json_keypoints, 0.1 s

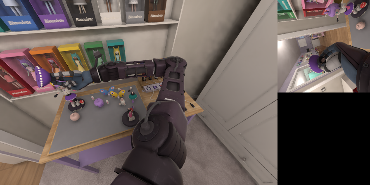R 451 -245 1171, 32 80 51, 73 14 -67, 19, tips 12 24 104, 20 56 105, 5 55 105, -9 36 47, -18 35 43. Base. Head -68 43. Camera 81 -110 1355, 27 -66 -70, -93 -38 -1
{"arm": {"points": [412.1, -340.7, 1109.7, 436.5, -247.6, 1184.0, 464.8, -242.3, 1158.0], "thumb": [12.3, 24.2, 104.0], "index": [19.6, 56.0, 105.4], "middle": [4.8, 55.1, 105.2], "ring": [-8.7, 36.0, 46.8], "little": [-18.4, 35.1, 42.9]}, "base": [0.0, 0.0, 0.000], "head": [-1.184, 0.756]}

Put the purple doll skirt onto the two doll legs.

{"arm": {"points": [402.1, -358.8, 1104.3, 461.1, -292.5, 1186.0, 475.7, -287.3, 1167.8], "thumb": [13.2, 35.3, 101.0], "index": [18.7, 49.6, 103.8], "middle": [5.5, 49.8, 103.5], "ring": [-8.9, 35.4, 47.1], "little": [-18.1, 35.1, 43.0]}, "base": [0.0, 0.2, 0.000]}
